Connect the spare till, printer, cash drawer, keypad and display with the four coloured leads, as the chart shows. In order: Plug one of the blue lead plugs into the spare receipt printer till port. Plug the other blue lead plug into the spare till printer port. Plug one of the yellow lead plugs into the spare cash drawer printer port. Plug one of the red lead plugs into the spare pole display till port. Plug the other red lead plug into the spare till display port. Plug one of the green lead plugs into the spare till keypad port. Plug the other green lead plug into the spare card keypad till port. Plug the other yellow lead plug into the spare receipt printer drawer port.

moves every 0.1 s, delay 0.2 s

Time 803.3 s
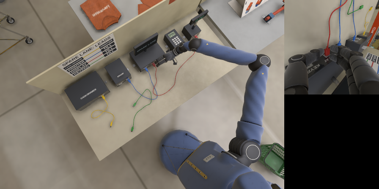C580 R539812368434571475440430461016t500465677i515504674m485503674e696739340

R478484462507473490500e436462505
R474492461508472491500e430461502
R475494464508472492500
R477495465509472493500
R478497465509472494500
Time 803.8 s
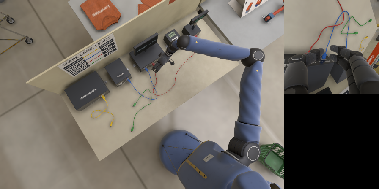C580 R531803351459582461456444430016t500466677i515504674m485503674e673721342

R478496466510472495500
R478496467510473496500e438465482
R479496468511473497500e443468480
R480497468511473499500e449473480
R481497467510473500500
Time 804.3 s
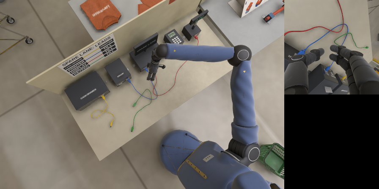C580 R520802334487592463494462408016t500466677i515504674m485503674e641703337

R481497467510473501500
R480497466511472502500
R480497466510473503500
R479497464509473504500
R478497463509473505500e473483479
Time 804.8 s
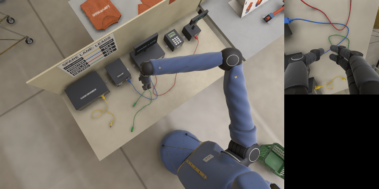C580 R509802317501598479543480412016t500466677i515504674m485503674e618689326

R477500461508474506500e475485480
R477502460507476506500
R481508466505481505500
R486513475503486505500
R492515486501491503500
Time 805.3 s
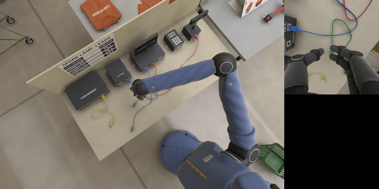C580 R497802298499600494580497440016t500466677i515504674m485503674e604680315

R497514494501495502500
R499509497
R500502498500499501500
hold
hold
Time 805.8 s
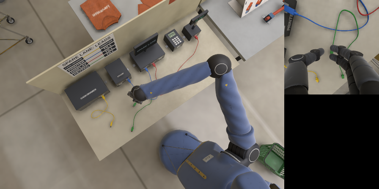C580 R494810293496600496587502451016t500466677i515504674m485503674e599683314

Rm500501500
Rt500492503i500512505m500512505
Rt500473506i500535510m500537510
Rt500455503i500563509m500568508
Rt500453497i500562502m500562503
Rt500470495i500551495m500550494
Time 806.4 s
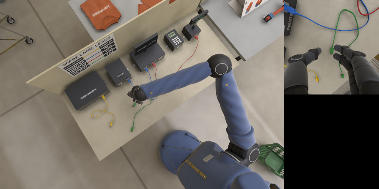C580 R494809293495600496587502451054t500449682i515525682m485526682e599683314

Rt500484496i500531493m500528493
Rt500492497m500515495
Rt500496498
Rt500504499i500498499m500498499
R501500498500500499500t500513500i500489499m500489499
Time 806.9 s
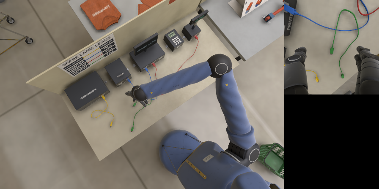C580 R494809293495600496587502451152t500408677i515589679m485589679e599683314

R502502498501500498500
Rt500511499i500490499m500490499
Rt500508500i500489500m500489500
Rt500507500i500488500m500488500
Rt500506500i500488500m500488500
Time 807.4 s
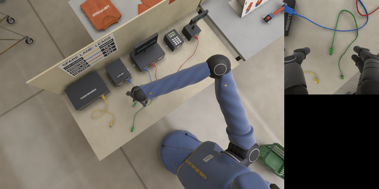C580 R494810293497600496587501451131t500422677i515576678m485576678e598683313

Rt500506500i500488500m500488500
Rt500506500i500488500m500488500
Rt500507500i500488500m500488500
Rt500509500i500488500m500488500
Rt500509500i500488496m500488496
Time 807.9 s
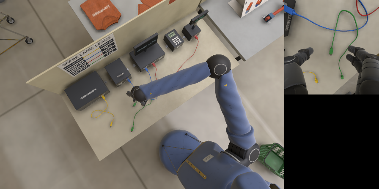C580 R494810293497600496587501451103t500432677i515558678m485558678e598683313

Rt500510500i500488491m500488491
R501500499t500510500i500487484m500487484
R501502499t500509500i500488486m500488486
R500505498t500511494i500489491m500490491
R500508498t500512489i500497497m500497497
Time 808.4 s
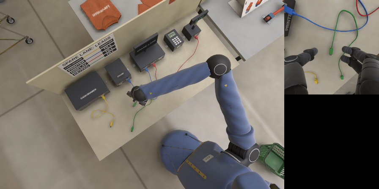C580 R494811293497600496587501451068t500447677i515537666m485537666e598683313

R500510499t500512485i500496499m500496499
R500511499t500512487i500498500
R500511499t500510492m500498500e496507502
R500511498t500502502i500498500m500498500e496507501
R500510498t500502503i500494498m500494498e496508502
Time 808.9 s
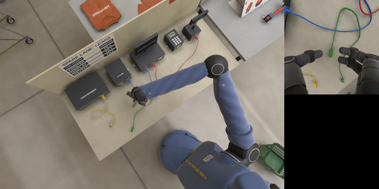C580 R494816293497600496587501451041t500466660i515529660m485529660e597686314

R500508499t500499499i500500499m500500501e497509503
R500505499t500501496i500501500m500501500e497507502
R500504499t500502497i500503501m500503501e498506502
Re499504501
hold
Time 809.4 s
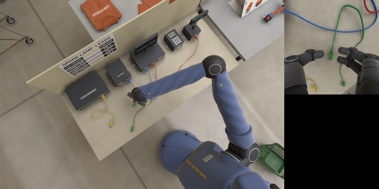C580 R494821293497600496587501451037t500468659i515527659m485527660e595689315

hold
hold
R500499498
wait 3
R498502495
R496506490500499500500
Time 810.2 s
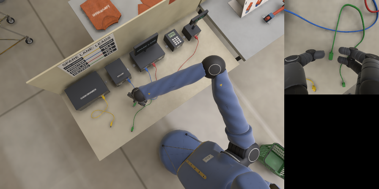C580 R494822293497600496587501451036t500470659i515528660m485528660e595689315

R494507489500498500500
R494506490500498500500
R496506491500498500500
R497507492500498500500
R497507493500498500500
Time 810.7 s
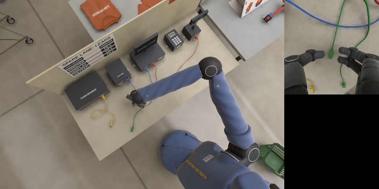C580 R492825289497600496588501453036t500470659i515528660m485528660e592691314

R497506494500498500500
R498505495500498500500
R498505496
R499506497
R499506498
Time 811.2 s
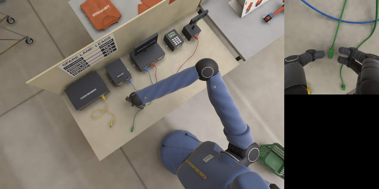C580 R490829286498600496590500457036t500470659i515528660m485528660e589694313

R500506498
R500506498e497504500
R500505499
R500504499
R500503499
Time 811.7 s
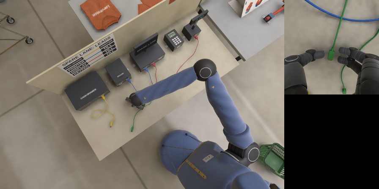C580 R490833285498600496590500457036t500470659i515528660m485528660e587696313

R500502499
hold
hold
Rt500505500i500496500m500496500
Rt500506500m500495500
Ri500496500m500495500
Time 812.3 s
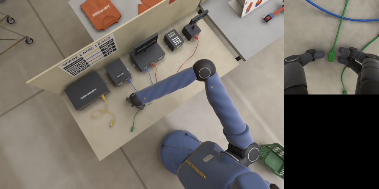C580 R490835286498600496590500457036t500470659i515528660m485528660e587697313

Rt500503500i500496500m500495500
Rt500502500i500496501m500495500
Rt500502500i500496501m500495500
Rt500503500i500496500m500495500
Rt500503500i500495500m500495500
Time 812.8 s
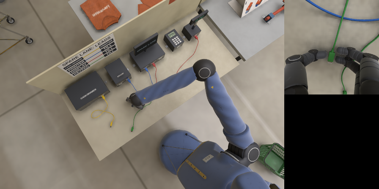C580 R490835286498600496590500457022t500476659i515522660m485521660e587697313

Rt500504500i500495500m500495500
Rt500504500i500495500m500495500
Rt500504500i500495500m500495500
Rt500499499i500495500m500500499
Rt500503498i500498499m500497498
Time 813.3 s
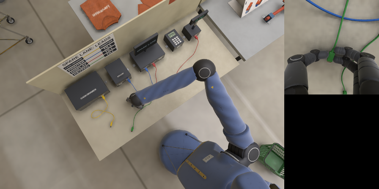C580 R490835286498600496590500457012t500481659i515515660m485515661e587697313

Rt500510494i500493496m500491495
Rt500516491i500489493m500486493
Rt500517491i500488493m500485493
hold
hold
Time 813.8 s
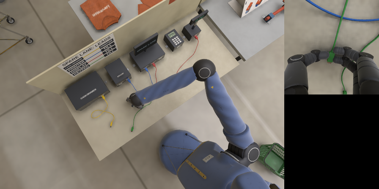C580 R490835286498600496590500457008t500483658i515513659m485514660e587697313

Ri500488494m500485492
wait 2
Rt500513492i500490495m500487493
Rt500503497i500501498m500498496
Rt500492500i500512501m500510499
Rt500487502i500513501m500513499
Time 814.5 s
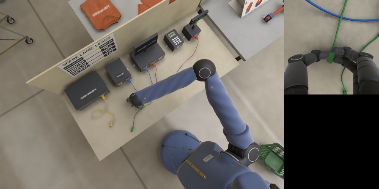C580 R490835286498600496590500457007t500483658i515512659m485514661e587697313

Rt500485503i500516501m500514500
Rt500492502i500509501m500508501
Rt500496502
Rt500499501i500501500
Rt500495501i500499500m500498500
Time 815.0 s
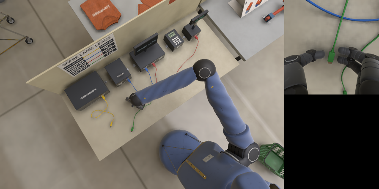C580 R490835286498600496590500457036t500470659i515528660m485528660e587697313

Rt500506496i500494498m500494498
Rt500510495i500492497m500492497
Rt500507496i500495498m500496498
Rt500497502i500504502m500504502
Rm500506502
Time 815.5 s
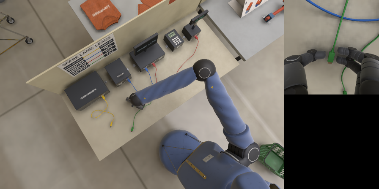C580 R490835286498600496590500457025t500475656i515523658m485523658e587697313

hold
R500492499
R500482499
R502474502500499501500
R506472509
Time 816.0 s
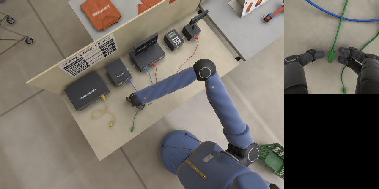C580 R490833286498600496590500457035t500470659i515528660m485528660e587696313

R508476515
R507485515
R504492510
hold
hold
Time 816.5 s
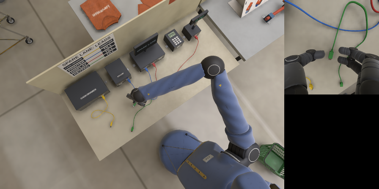C580 R493822292496600495591501458036t500470659i515528660m485528660e594690315

hold
R501499499
hold
hold
hold
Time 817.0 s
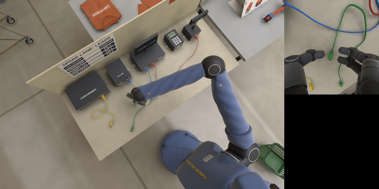C580 R493821293497600496591501458036t500470659i515528660m485528660e595689315

hold
R499500497
R498501495e495501498
R497501494
R497501494
R498502494
R498502494
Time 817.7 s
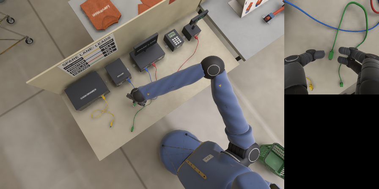C580 R492822291497600496591501458036t500470659i515528660m485528660e594689314

R498502494
R498502494
R497501494
R497501495
R498502495
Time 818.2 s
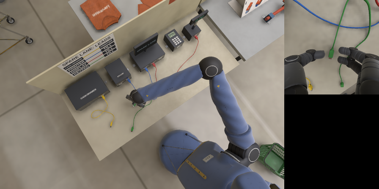C580 R491824289497600495591501457036t500470659i515528660m485528660e592690314

R498502495
R498502495
R498502495
R498502494
R498502495
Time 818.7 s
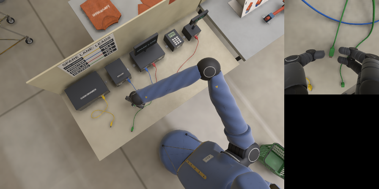C580 R490825287497600496591501458036t500470659i515528660m485528660e590691313

R499503495
R499503495
R498502495500499500500
R498501496
R499501496
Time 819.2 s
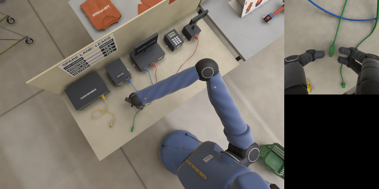C580 R489828284497600496591501458036t500470659i515528660m485528660e588693313

R499502497
R499502497
R499502497
R499501497
R499501497
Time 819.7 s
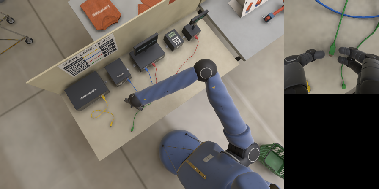C580 R488829283497600495591501458036t500470659i515528660m485528660e587694312

R500501498
R500502498
R500502499
R500502499
R500502499
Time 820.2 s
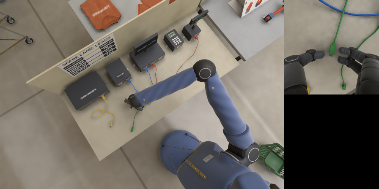C580 R488831282497600495591501458036t500470659i515528660m485528660e586695312

R500503499
R500503499
R501502500
R502501501
R503501502
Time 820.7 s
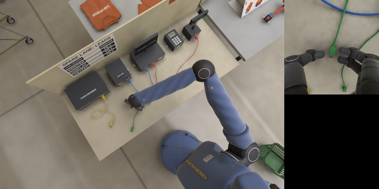C580 R488833283497600495591501458036t500470659i515528660m485528660e585696312

R503500503
R502499503
R502498503
R502499502e498499498
R502499502e498499498
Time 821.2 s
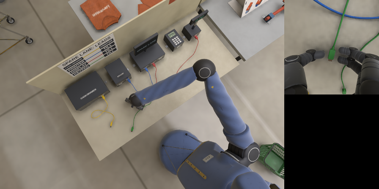C580 R489834284497600495591501458036t500470659i515528660m485528660e587697313

R502500500e498503500
R501502500e498505501
R500503499e496506500
R500503499e497505500
R500499499e498503500
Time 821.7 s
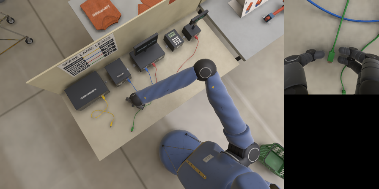C580 R490834286497600495591501458036t500470659i515528660m485528660e587696313

R500498499
hold
hold
hold
hold
Rt500502500i500499500m500499500
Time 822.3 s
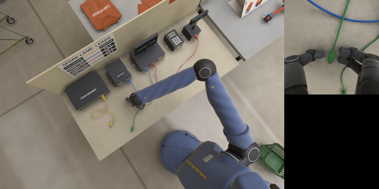C580 R490834286497600495591501458036t500470659i515528660m485528660e587696313

Rt500507500i500495500m500495500
Rt500506500
Ri500495500m500495500
Rt500502500i500495500m500495500
Rt500502500i500495500m500495500
Rt500502500i500495500m500495500
Rt500503500i500495500m500495500
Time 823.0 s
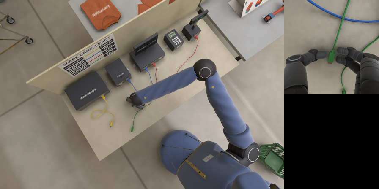C580 R490835286497600495591501458024t500476659i515522660m485522660e587696313

Rt500504499i500495500m500495500
Rt500504499i500495500m500495500
Rt500504500i500495500m500495500
Rt500499500i500495500m500501500
Rt500500499i500499500m500499500
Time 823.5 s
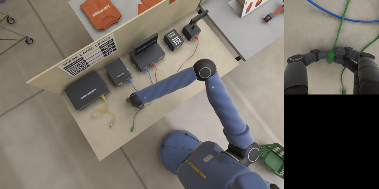C580 R490835286497600495591501458012t500480659i515515660m485515660e587696313

Rt500507496i500495497m500494497
Rt500514493i500491494m500488494
Rt500517490i500487492m500485492
Rt500516491
hold
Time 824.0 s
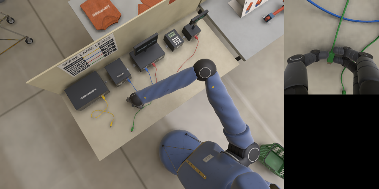C580 R490835286497600495591501458009t500482658i515512659m485514660e587696313

Rt500516491
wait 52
Ri500488494m500486493
Rt500509495i500495497m500493496
Rt500499499i500506500m500503499
Rt500493500i500511501m500509500
Rt500491501i500512501m500509500
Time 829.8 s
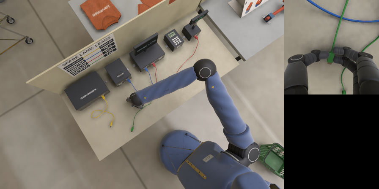C580 R490834286497600495591501458008t500483658i515512659m485514660e587696313

Rt500492501m500508500
Rt500497500i500503500m500503500
hold
Rt500501500
hold
hold
